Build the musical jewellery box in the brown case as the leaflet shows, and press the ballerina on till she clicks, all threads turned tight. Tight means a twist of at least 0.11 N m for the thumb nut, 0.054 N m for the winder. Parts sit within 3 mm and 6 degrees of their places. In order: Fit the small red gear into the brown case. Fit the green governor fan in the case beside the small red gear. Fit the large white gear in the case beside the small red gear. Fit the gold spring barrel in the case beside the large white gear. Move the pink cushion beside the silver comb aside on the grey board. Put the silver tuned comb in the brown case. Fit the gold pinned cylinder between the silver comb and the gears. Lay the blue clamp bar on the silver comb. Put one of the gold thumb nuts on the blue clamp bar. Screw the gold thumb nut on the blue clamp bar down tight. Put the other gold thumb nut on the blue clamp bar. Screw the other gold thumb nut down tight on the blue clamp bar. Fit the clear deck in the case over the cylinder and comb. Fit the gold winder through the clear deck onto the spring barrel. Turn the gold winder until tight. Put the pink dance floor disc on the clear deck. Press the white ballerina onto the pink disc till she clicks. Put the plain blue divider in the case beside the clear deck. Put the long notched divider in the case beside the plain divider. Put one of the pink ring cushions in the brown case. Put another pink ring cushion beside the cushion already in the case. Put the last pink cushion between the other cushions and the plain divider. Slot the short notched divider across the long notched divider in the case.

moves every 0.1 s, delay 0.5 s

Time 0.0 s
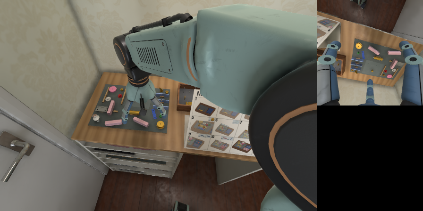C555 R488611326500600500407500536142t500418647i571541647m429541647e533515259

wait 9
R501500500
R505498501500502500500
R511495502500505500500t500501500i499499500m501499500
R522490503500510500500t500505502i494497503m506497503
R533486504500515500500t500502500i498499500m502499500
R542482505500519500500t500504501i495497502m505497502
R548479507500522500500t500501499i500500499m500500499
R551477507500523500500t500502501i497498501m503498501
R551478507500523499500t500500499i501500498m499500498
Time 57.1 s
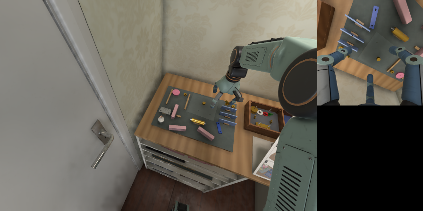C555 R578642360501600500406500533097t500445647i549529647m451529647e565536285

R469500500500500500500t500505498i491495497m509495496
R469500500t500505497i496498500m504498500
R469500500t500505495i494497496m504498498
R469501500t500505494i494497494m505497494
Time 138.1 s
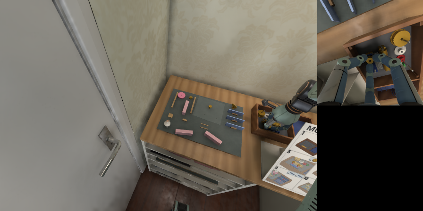C555 R639657331500600500590500543017t500483647i514508647m486508647e595542277

R500502500500495500500t500506500i495498500m504497500
R500501500500523500500t500501499i499500499m505497500
R500501500500545500500t500504498i496498498m503498498
R500501500500555500500t500508497i491496496m507496496
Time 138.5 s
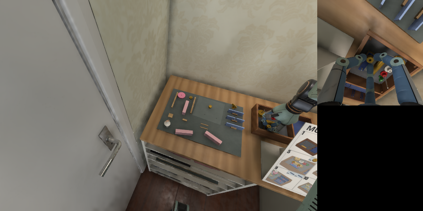C555 R639657331500600500512500599022t500481647i517509647m484509647e595542277

R500501500500558500500t500511495i487494493m510493493
R500500501500559500500t500511495i487493493
R500500501500560500500
R500500501500560500500i488494494
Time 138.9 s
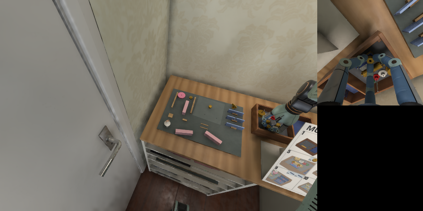C555 R639658331500600500518500598015t500485647i514508647m487508648e595542277

R500500500500556500500m510492494
R501500500500534500500
R501500500500509500500t500508497i491495496m508494496
R501499500500478500500t500503499i497498499m503498499
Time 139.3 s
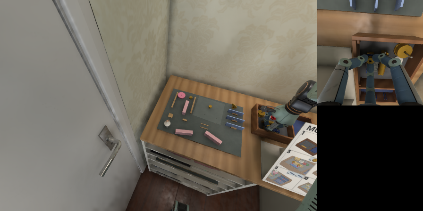C555 R639658331500600500581500559013t500486647i513507646m488508646e595542278

R500498500500453500500t500499500i501500500m499501500
R500497500500442500500t500497500i503501500m498503500
R500497500500440500500t500496499i504501499m497504499
R500498500500440500500
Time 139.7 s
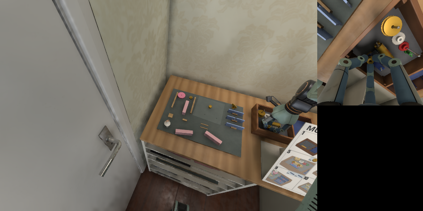C555 R638658331500600499599500489013t500486647i513507646m488508646e595543278

R500500500500441500500t500497500i502501500m498501500
R500502500500441500500t500499500
R500503500500445500500t500506500i496498501m503497501
R500503500500467500500i496498500
